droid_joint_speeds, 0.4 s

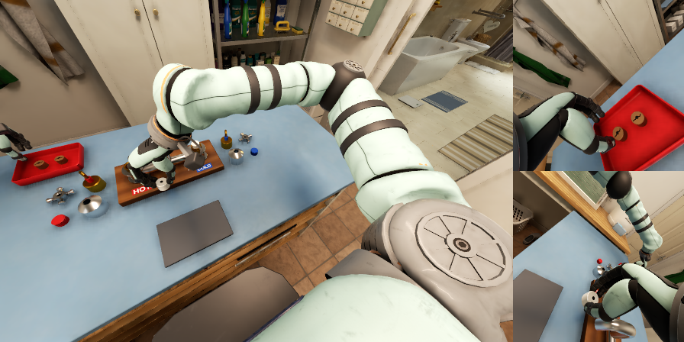R joints 94 52 -66 120 103 -69 41, 411 13 151, -1 0 -100, 34 94 0, 18, tips 13 24 104, 20 54 105, 5 54 105. L joints 91 51 -85 45 102 -55 38, 737 332 69, 0 0 -100, -100 -9 0, 34, tips 12 -16 104, 20 -63 105, 5 -63 105. Torso joints 212. Base. Camera 148 -41 466, 49 -36 -79, -49 -87 8

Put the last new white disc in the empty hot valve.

[0.30, -0.49, -0.25, -0.84, -0.30, -0.15, 0.78, 0.97, -0.002, 0.002, 0.000, 0.000, 0.000, 0.000, 0.000, 0.000, 0.000, 0.02, 0.01, 0.01, 0.01, 0.01, -0.04, 0.01, 0.57, 0.000, 0.000, 0.000, 0.000, 0.000, 0.000, 0.000, 0.000, 0.000, 0.000, 0.000, 0.000, 0.000]
